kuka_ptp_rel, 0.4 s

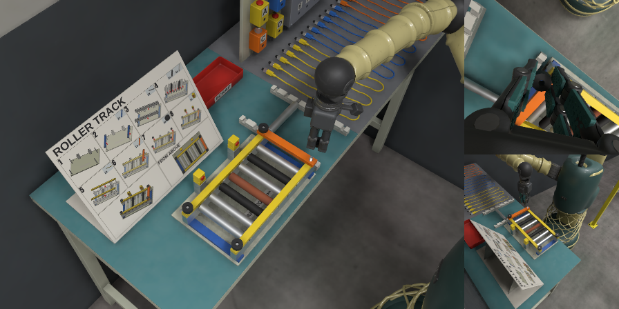R joints 119 47 86 118 -65 -96 -118, 590 -137 121, 1 0 -100, -16 99 0, 24. Torso joints 405. Base. Camera 424 652 1151, 27 -51 -82, -88 -47 0

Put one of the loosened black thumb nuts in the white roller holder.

PTP_REL {A1 5.03, A2 2.86, A3 -6.02, A4 0.53, A5 1.33, A6 1.68, A7 40.91}
GRIP(13.9)
